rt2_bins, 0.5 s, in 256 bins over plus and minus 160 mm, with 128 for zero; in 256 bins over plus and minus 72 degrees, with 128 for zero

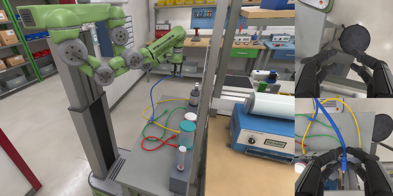R 461 222 276, -1 0 -100, -1 100 0, 3, tips 19 -8 147, 18 12 147, -18 12 145, -18 -13 145. L 407 521 150, 0 0 -100, -30 95 0, 30, tips 18 23 147, 18 -23 146, -18 -23 146, -18 23 147. Base. Camera 636 -713 681, -33 79 -52, 93 35 -5

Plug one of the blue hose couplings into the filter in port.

0 128 134 161 128 127 127 255 128 128 128 128 128 128 128 128 128 128 128 128 128 128 128 128 128 128 194 128 128 128 128 128 128 128 128 128 128 128 128 128 128 128
